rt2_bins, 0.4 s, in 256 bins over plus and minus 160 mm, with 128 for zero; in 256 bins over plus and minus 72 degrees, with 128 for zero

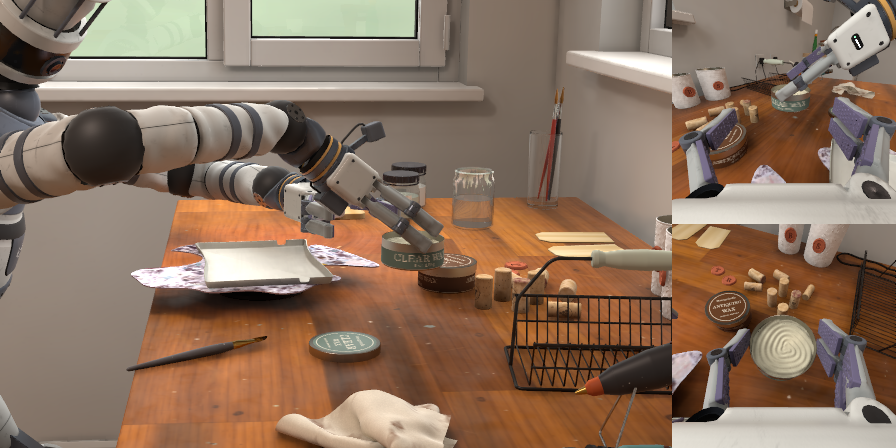R 645 -204 116, 77 12 -62, 23 -97 10, 83. L 592 -94 110, 53 -84 -3, -85 -53 0, 112. Camera 410 -1655 452, 9 97 -22, 100 -9 1

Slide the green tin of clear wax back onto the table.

0 140 94 95 128 127 110 106 112 183 142 138 139 145 18
